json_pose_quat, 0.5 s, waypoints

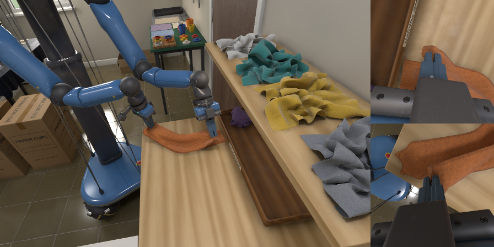R 440 179 88, -6 20 -98, 96 26 0, 3. L 670 349 91, 45 -7 -89, -33 -94 -9, 3. Base. Camera 1118 -66 668, -64 41 -65, 59 80 -8
{"right": {"position": [0.440, 0.179, 0.088], "rotation": [0.084, -0.604, -0.790, -0.064], "gripper": 0.003}, "left": {"position": [0.670, 0.349, 0.091], "rotation": [0.005, -0.956, 0.175, -0.235], "gripper": 0.003}, "base": [0.000, 0.000, 0.000]}

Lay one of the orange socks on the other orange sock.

{"right": {"position": [0.422, 0.197, 0.050], "gripper": 0.000}, "left": {"position": [0.651, 0.366, 0.052], "rotation": [-0.021, -0.959, 0.170, -0.227]}}
